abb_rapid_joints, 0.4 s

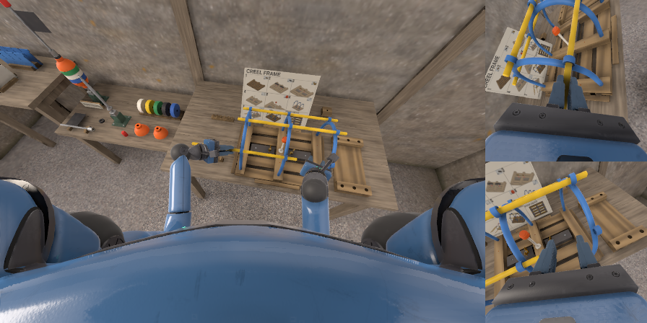R joints 0 -29 141 -26 -63 -151, 409 -302 252, 72 -38 -57, -47 -88 0, 40. L joints 3 -3 108 55 -79 60, 495 59 205, 37 -79 -49, -70 12 -71, 13. Torso joints 728. Base. Head 0 63. Camera 93 0 874, 45 0 -89, 0 -100 0
T_ROB_R: MoveAbsJ [0.1,-28.7,140.5,-25.5,-62.5,-150.7], vmax, fine, tool0;
T_ROB_R: g_MoveTo 40.0;
T_ROB_L: MoveAbsJ [3.2,-3.2,108.4,55.3,-79.4,59.8], vmax, fine, tool0;
T_ROB_L: g_MoveTo 12.6;
Set_torso [727.9];
Set_base [0.0,0.0,0.0];
Set_head [0.1,63.0];

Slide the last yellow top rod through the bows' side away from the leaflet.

T_ROB_L: MoveAbsJ [3.4,-2.9,108.3,55.3,-79.7,59.8], vmax, fine, tool0;
T_ROB_L: g_MoveTo 29.6;
Set_base [0.1,0.0,0.0];
Set_head [0.0,63.0];
